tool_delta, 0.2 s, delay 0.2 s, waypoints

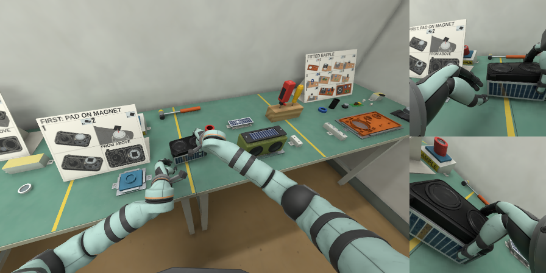R -35 509 474, -16 96 24, -27 -28 92, 81, tips 13 -13 102, 18 90 103, 3 88 105. L -132 513 354, 34 70 63, 76 19 -62, 18, tips 13 -24 104, 18 -55 105, 4 -55 105. Base. Head 2 37. Camera 566, 0 70 71, 100 0 0

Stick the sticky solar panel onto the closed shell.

R499500502500500500494t498514503i499488504m501491502 L487495490500500500499t500499500i500501500m499500500 B500500500
